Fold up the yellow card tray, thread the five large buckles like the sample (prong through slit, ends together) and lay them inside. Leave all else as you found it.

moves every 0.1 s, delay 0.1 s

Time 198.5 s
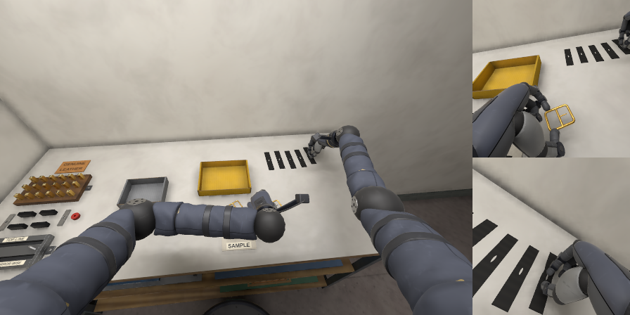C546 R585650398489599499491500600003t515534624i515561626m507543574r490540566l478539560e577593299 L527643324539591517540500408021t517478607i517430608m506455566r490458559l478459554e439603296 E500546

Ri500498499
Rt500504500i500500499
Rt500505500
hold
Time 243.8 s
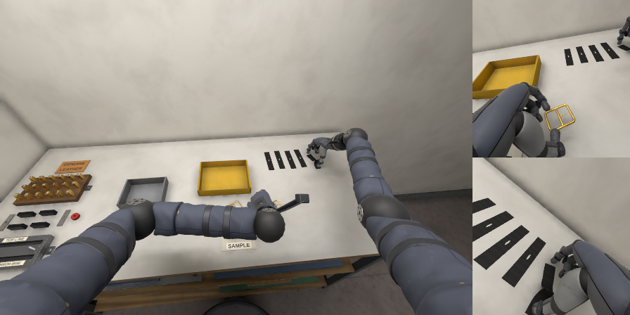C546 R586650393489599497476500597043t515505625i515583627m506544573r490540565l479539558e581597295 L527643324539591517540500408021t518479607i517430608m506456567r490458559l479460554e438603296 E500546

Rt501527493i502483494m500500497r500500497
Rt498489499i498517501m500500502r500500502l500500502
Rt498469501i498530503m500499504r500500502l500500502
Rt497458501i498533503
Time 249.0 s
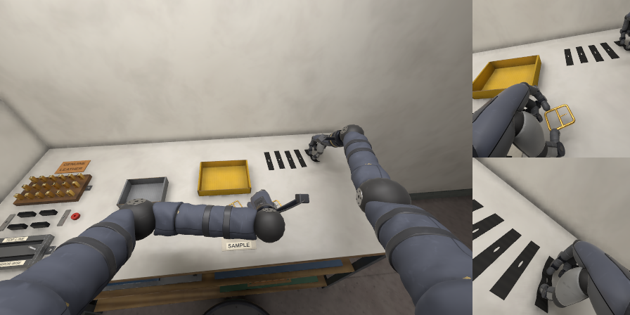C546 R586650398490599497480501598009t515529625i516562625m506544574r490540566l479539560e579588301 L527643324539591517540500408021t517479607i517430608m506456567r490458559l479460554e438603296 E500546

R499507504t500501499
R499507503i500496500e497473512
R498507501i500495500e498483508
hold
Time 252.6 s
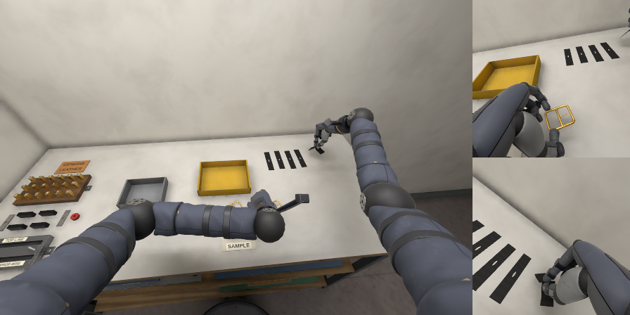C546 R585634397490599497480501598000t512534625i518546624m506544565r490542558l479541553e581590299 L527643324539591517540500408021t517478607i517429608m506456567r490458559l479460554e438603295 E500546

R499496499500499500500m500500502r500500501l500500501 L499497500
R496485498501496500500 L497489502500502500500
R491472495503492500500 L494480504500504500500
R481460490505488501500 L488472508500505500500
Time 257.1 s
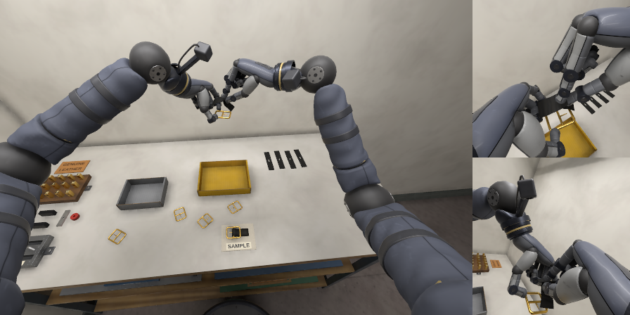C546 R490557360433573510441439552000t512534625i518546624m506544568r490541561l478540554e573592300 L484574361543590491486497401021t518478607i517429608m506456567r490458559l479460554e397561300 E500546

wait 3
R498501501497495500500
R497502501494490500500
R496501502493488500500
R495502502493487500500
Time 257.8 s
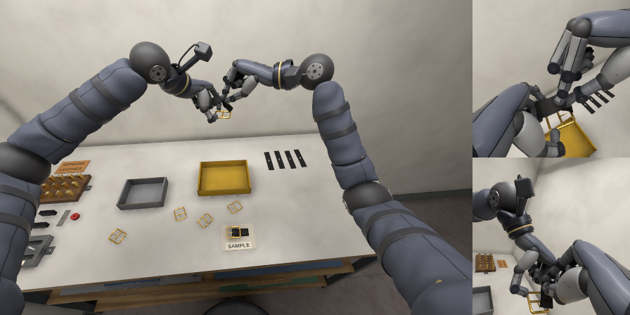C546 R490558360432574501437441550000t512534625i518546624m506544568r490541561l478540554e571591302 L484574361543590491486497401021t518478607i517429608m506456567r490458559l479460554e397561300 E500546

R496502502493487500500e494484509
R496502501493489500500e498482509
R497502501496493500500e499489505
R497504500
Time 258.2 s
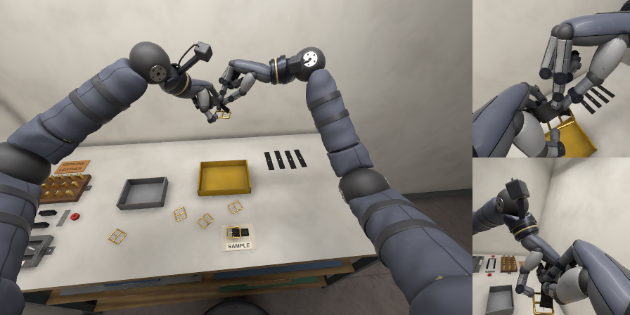C546 R488559360434573481428446544000t512534625i518546624m506544568r490541561l478540554e568584305 L484574361543590491486497401021t518478607i517429608m506456567r490458559l479460554e397561300 E500546

hold
hold
hold
hold
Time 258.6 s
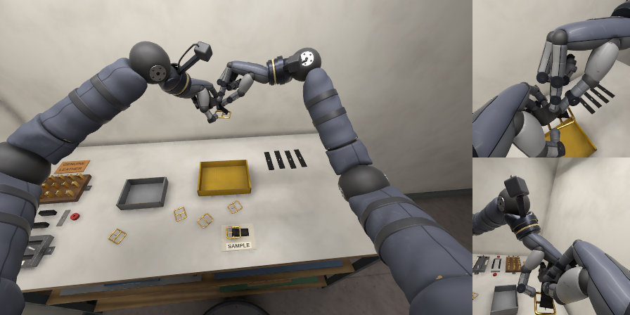C546 R487559360434572479427446543000t512534625i518546624m506544568r490541561l478540554e568583306 L484574361543590491486497401021t518478607i517429608m506456567r490458559l479460554e397561300 E500546

hold
R500501500
R501502499
R502504499500499500500
R502505499
R502506499500499499500
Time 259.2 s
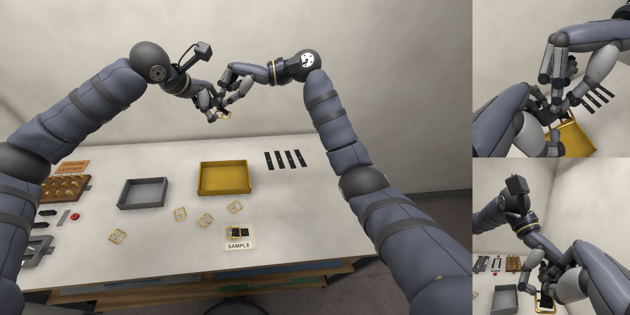C546 R487560360435573479427446542000t512534625i518546624m506544568r490541561l478540554e568584306 L484574361543590491486497401021t518478607i517429608m506456567r490458559l479460554e397561300 E500546

R503506500500500497500
R504506500501500495500
R504503499502501494500
R504501499502502494500
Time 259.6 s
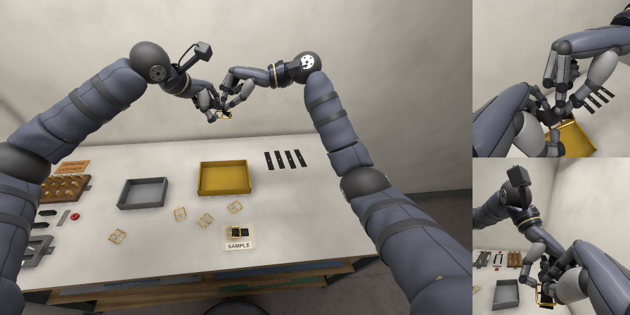C546 R489563360438575479425449542000t512534625i518546624m506544568r490541561l478540554e569584305 L484574361543590491486497401021t518478607i517429608m506456567r490458559l479460554e397561300 E500546

R503499499502502497500
R502499499501501499500
hold
hold
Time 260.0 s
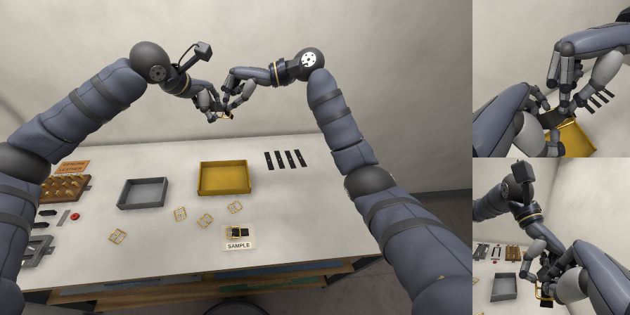C546 R490563360441579482423452542000t512534625i518546624m506544568r490541561l478540554e571583305 L484574361543590491486497401021t518478607i517429608m506456567r490458559l479460554e397561300 E500546

R501499500499500493500
R503498500499501486500
R503498500499502484500
R503500500498503484500
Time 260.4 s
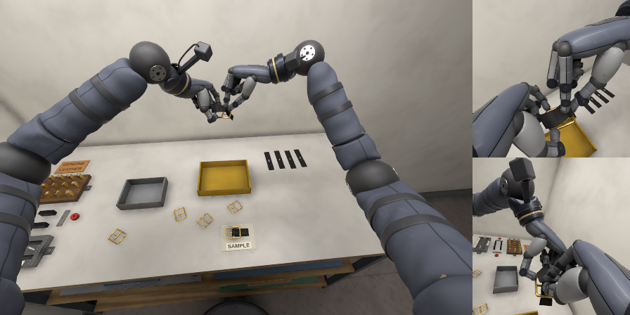C546 R491563360449584481419461543000t512534625i518546624m506544568r490541561l478540554e571578307 L484574361543590491486497401021t518478607i517429608m506456567r490458559l479460554e397561300 E500546

R502500500499504486500
R502500500500503489500
R501500500500502493500
hold
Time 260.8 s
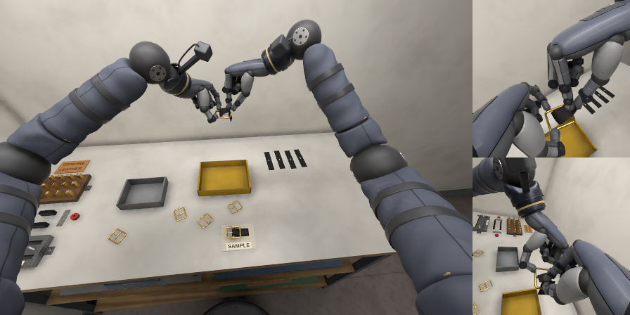C546 R493564360467593482415479547000t512534624i518546624m506544568r490541561l478540554e571571309 L484574361543590491486497401021t518478607i517429608m506456567r490458559l479460554e397561300 E500546

hold
R499502499502500500500
R497503499504501499500
R496504500505502499500
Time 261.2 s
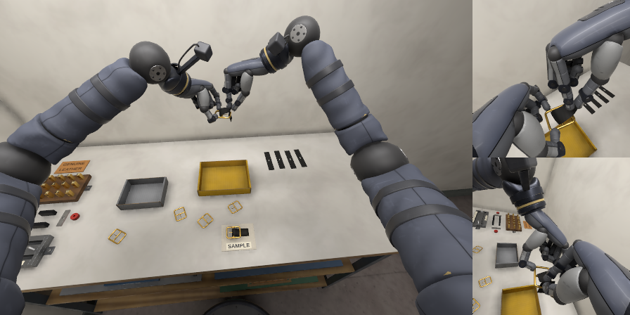C546 R493564360469594483414480548000t512534624i518546624m506544568r490541561l478540554e571570310 L484574361543590491486497401021t518478607i517429608m506456567r490458559l479460554e397561300 E500546

R495505500505502500500
R496505500505502502500
R498504500504503503500
R500503500502502502500
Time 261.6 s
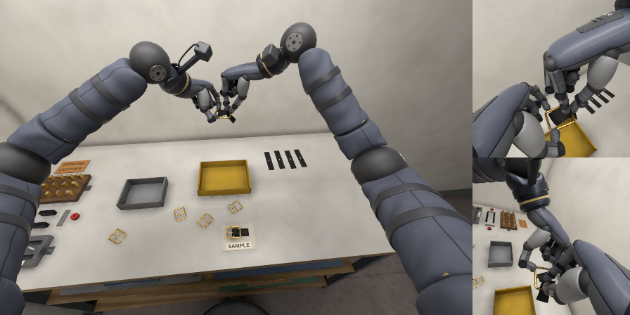C546 R491566360469595491416477549000t512534624i518546624m506544568r490541561l478540554e572573309 L484574361543590491486497401021t518478607i517429608m506456567r490458559l479460554e397561300 E500546

R500501500
hold
hold
R500499500500500501500t503505499i500498499m500500501l501500501
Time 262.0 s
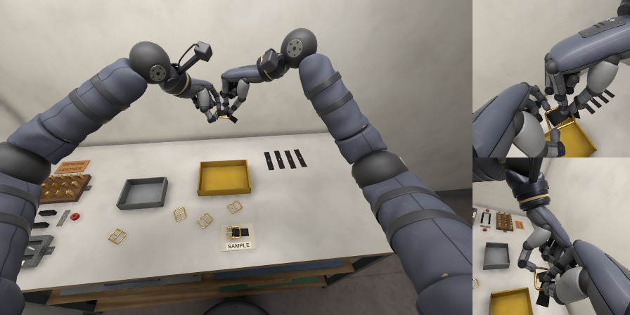C546 R490567361467594493417474550000t512534624i518546624m506544568r490541561l478540554e572574308 L484574361543590491486497401021t518478607i517429608m506456567r490458559l479460554e397561300 E500546

R501499500t503501499i499506501m500499503r500500502l500500502
R502499499499500501500t503496500i497518503m500500505r500499505l500500503
R501499499t503495500i497519502m500500506
R501498500500500501500i498518501m500500504r500500502l500500502
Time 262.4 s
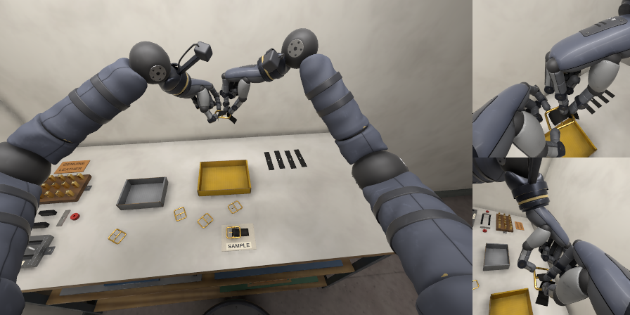C546 R491567360466594493418474550000t514533624i517550625m506543571r490540563l478540556e573574308 L484574361543590491486497401021t518478607i517429608m506456567r490458559l479460554e397561300 E500546

R502496500501500502500i499510499r500500501
R503494500500500503500i500503499
R504491500500501505500l500499501
R505489499500501506500l501499501
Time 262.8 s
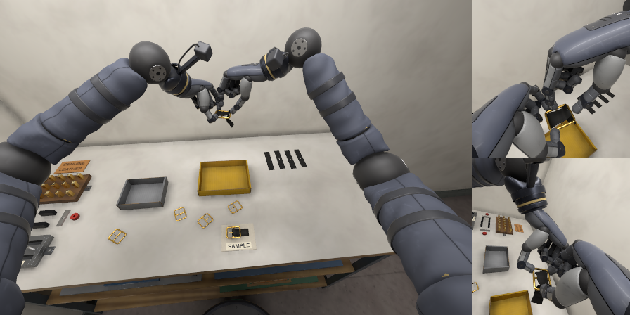C546 R491565360463593493418471550012t515528624i515567626m506543575r490540566l478540558e573575308 L484574361543590491486497401021t518478607i517429608m506456567r490458559l479460554e397561300 E500546

R506489499501500506500
R504493499501500504500
hold
hold
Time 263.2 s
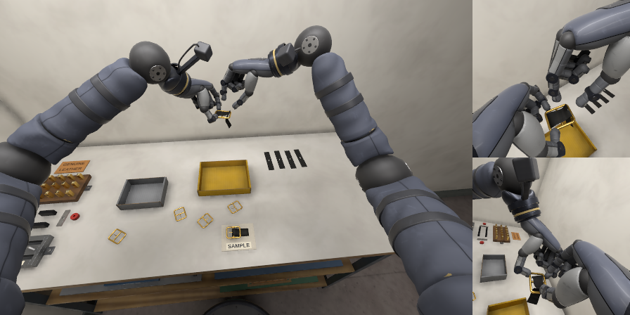C546 R493561360456590494421465551012t515528625i515565625m506543575r490540566l479539559e575576307 L484574361543590491486497401021t518478607i517429608m506456567r490458559l479460554e397561300 E500546

hold
hold
hold
R500499500
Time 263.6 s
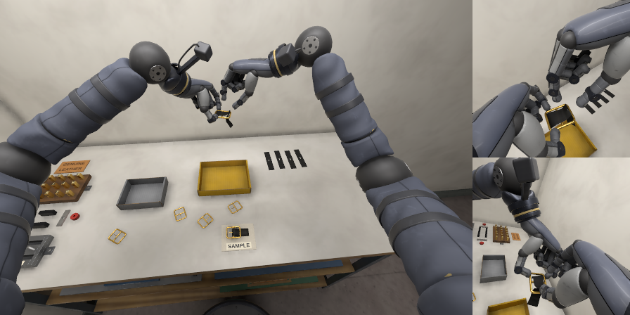C546 R493561360456589494421464551012t515528625i515565625m506543575r490540566l479539559e575576307 L484574361543590491486497401021t518478607i517429608m506456567r490458559l479460554e397561300 E500546

hold
hold
hold
hold
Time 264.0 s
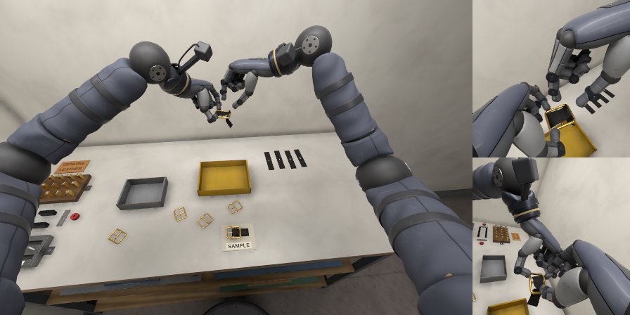C546 R493561360456589494421464551012t515528625i515565625m506543575r490540566l479539559e575576307 L484574361543590491486497401021t518478607i517429608m506456567r490458559l479460554e397561300 E500546

R503501499507491500500
R506502497514482501500
R507502497517478501500
R508502497518479500500
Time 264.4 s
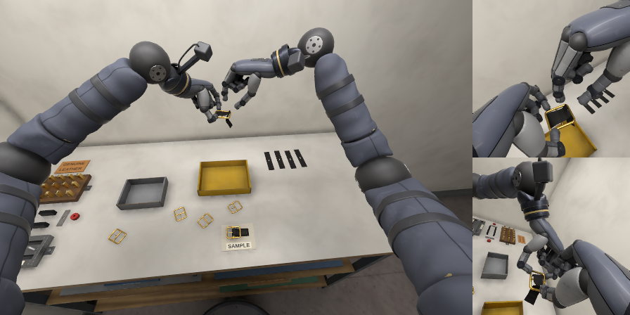C546 R495561360456590499415458531012t515528625i515565625m506543575r490540566l479539559e575577307 L484574361543590491486497401021t518478607i517429608m506456567r490458559l479460554e397561300 E500546

R513499493522489497500
R518498489527501494500
R517500486529507493500
R511506486528507493500
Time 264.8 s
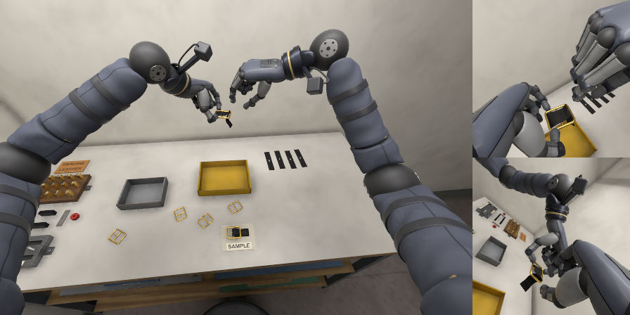C546 R501561358461588526409458507012t515528625i515565625m506543575r490540566l479539559e580579304 L484574361543590491486497401021t518478607i517429608m506456567r490458559l479460554e397561299 E500546

R505511487528507493500
R501514488528507493500
R499515488529507493500
R498516488529507492500
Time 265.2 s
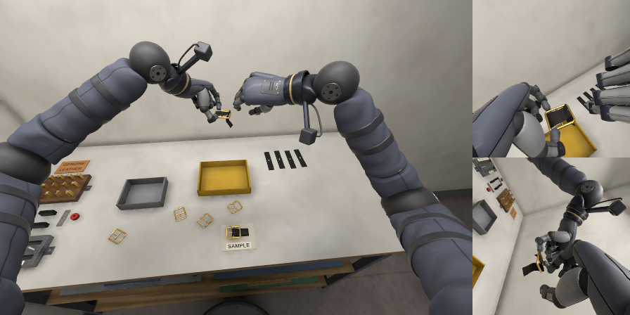C546 R504565354475572565406467501012t515528625i515565625m506543575r490540566l479539559e590587296 L484574361543590491486497401021t518478607i517429608m506456567r490458559l479460554e397561300 E500546

R497517489528507492500
R496517490528507493500
R494517492529507493500
R492518493529507493500
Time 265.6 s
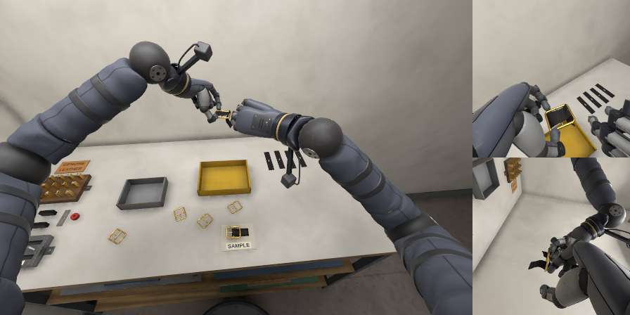C546 R503571350490540591403478499012t515528625i515565625m506543575r490540566l479539559e593598287 L484573361543590491486497401021t518478607i517429608m506456567r490458559l479460554e397561300 E500546

R491518495529507493500
R491517496530507493500
R490516498530508493500
R488515500530508493500
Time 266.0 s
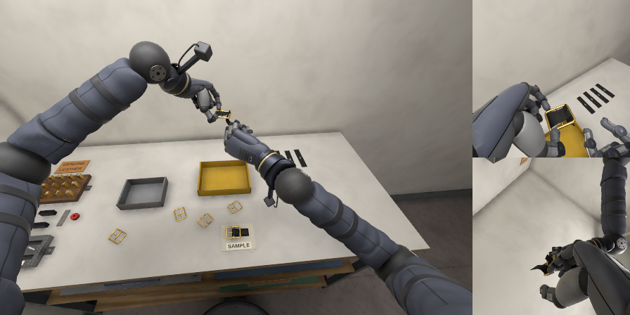C546 R499577348502498600401488501012t515528625i515565625m506543575r490540566l479539559e587614273 L484574361543590491486497401021t518478607i517429608m506456567r490458559l479460554e397561300 E500546

R485512504530508492500
R484509508528507492500
R484505510523506494500
R487503510517504495500
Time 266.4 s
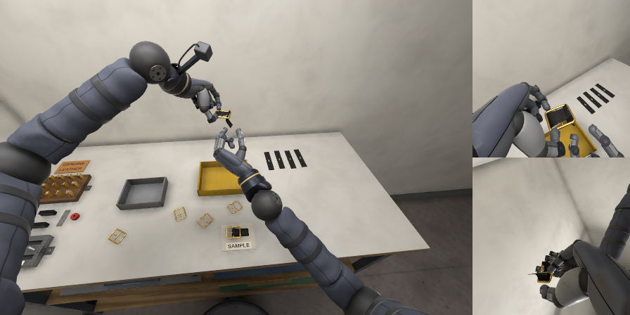C546 R493581350510457590400496509012t515528625i515565625m506543575r490540566l479539559e569629255 L484574361543590491486497401021t518478607i517429608m506456567r490458559l479460554e397561300 E500546

R492501506509502497500
R498500502503501499500
hold
hold
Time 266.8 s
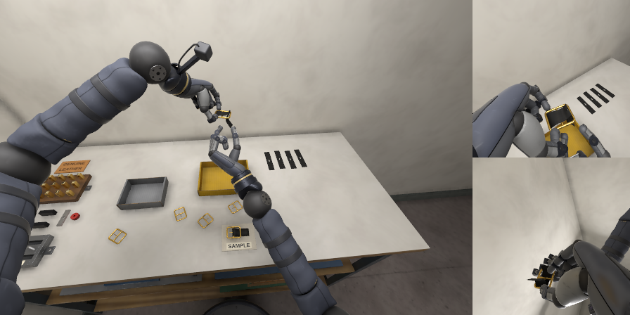C546 R490581352511447584401499512012t515528625i515565625m506543575r490540566l479539559e551633246 L484574361543590491486497401021t518478607i517429608m506456567r490458559l479460554e397561300 E500546

hold
hold
R500494508499500499500 Lt499495499i501507498
R501489515498500497500 Lt499492498i501510497m500499498r500500499l500499499
